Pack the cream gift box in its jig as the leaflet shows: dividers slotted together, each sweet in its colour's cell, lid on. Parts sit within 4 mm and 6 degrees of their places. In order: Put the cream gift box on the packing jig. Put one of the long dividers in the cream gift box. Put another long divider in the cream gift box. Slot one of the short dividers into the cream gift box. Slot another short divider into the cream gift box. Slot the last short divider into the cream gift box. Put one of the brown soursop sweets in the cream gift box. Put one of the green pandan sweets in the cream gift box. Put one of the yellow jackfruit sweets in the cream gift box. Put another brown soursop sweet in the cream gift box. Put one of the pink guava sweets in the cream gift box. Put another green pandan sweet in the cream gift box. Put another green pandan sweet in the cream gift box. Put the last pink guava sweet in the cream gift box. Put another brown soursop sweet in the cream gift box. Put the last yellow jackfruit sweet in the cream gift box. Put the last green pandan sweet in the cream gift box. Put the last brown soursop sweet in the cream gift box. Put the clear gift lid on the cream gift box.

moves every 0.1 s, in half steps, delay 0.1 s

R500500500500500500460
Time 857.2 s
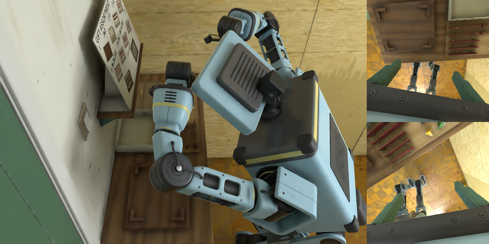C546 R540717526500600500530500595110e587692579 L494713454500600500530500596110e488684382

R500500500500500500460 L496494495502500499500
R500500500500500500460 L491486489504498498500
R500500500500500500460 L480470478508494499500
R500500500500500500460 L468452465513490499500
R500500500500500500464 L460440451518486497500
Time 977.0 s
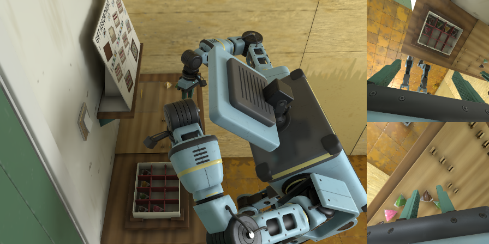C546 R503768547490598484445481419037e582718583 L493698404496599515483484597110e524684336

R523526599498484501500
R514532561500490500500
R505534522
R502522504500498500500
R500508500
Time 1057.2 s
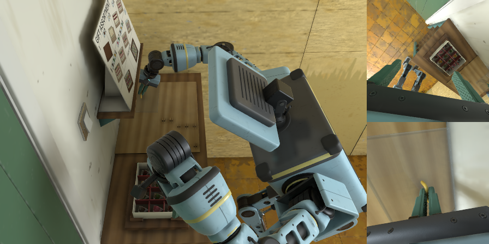C546 R445780572459591501409459500006e544726575 L483692369491599513451484586110e536683321

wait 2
R502488499
R504474494
R515458468
R526448437
R539448412
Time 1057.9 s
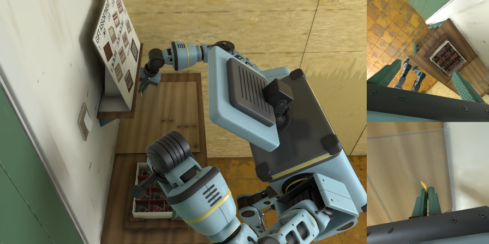C546 R447773567459591501409459500006e546724576 L483692369491599513451484586110e536683321

R548454396
R550458391
R548460387
R539470380e476490490
R529480376e457490481
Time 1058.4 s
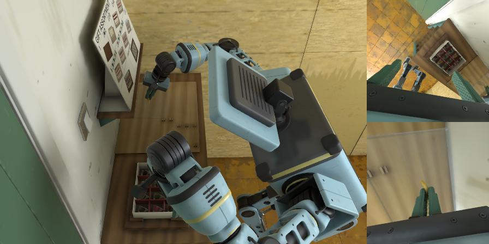C546 R459761539458591501409458501006e547722576 L483692369491599513451484586110e536683321

R519490373e440496471
R514498371e430500462
R511498370500498500500e424498453
R511498370
R511498370
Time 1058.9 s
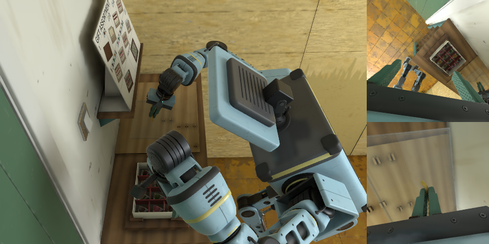C546 R463759504458591501409458500006e528721564 L483692369491599513451484586110e536683321

R510498372
R510498372498498501500e424496415
R510498372e429490406
R512496372e434490398
R512496372e441492388
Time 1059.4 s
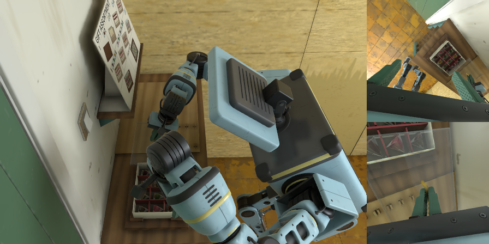C546 R466759470458591500409458500006e507720540 L483692369491599513451484586110e536683321

R512498372e450494384
R511500374e460494382
R510500379e470496387
R509504392500498500500e481498395
R505514429e491504430
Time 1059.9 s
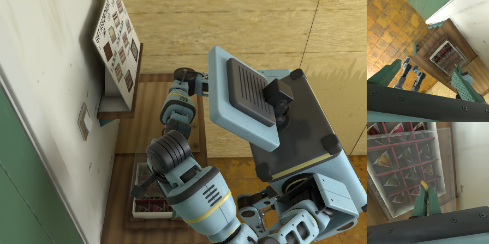C546 R469759436458591500409458499006e497718509 L483692369491599513451484586110e536683321

R503522464
R500516489
hold
hold
hold
